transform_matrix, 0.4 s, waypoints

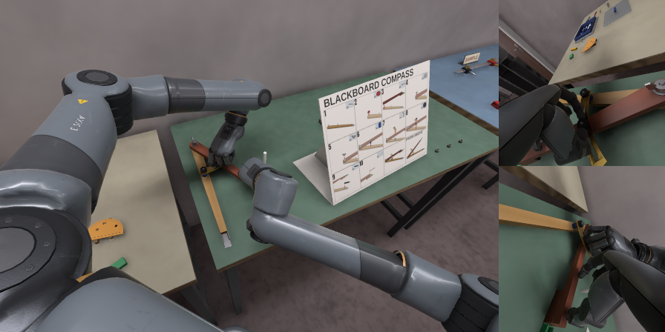R 496 170 49, 53 -14 -84, 36 93 7, 36, tips 17 11 123, 27 82 124, 6 44 75, -13 40 67. L 528 310 33, 0 -1 -100, 100 -7 0, 6, tips 17 -29 107, 25 -59 109, 6 -45 63, -14 -43 56. Base. Head 25 49. Camera 119 32 571, 60 28 -75, 42 -91 0
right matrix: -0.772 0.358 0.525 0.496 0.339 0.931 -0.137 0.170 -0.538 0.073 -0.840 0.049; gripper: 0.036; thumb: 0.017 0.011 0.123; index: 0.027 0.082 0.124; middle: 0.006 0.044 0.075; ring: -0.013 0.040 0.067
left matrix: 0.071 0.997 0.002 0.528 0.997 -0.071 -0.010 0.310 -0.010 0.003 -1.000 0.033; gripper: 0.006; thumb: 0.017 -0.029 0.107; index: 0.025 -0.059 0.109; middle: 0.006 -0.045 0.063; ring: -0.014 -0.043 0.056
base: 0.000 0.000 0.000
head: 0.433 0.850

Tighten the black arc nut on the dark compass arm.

right matrix: -0.775 0.365 0.517 0.498 0.346 0.928 -0.137 0.168 -0.530 0.073 -0.845 0.037; gripper: 0.035; thumb: 0.024 0.011 0.124; index: 0.027 0.081 0.125; ring: -0.013 0.041 0.067
left matrix: 0.116 0.993 0.003 0.529 0.993 -0.116 -0.003 0.311 -0.003 0.003 -1.000 0.032; gripper: 0.011; thumb: 0.016 -0.026 0.107; index: 0.025 -0.062 0.109; middle: 0.006 -0.045 0.064; ring: -0.013 -0.042 0.057
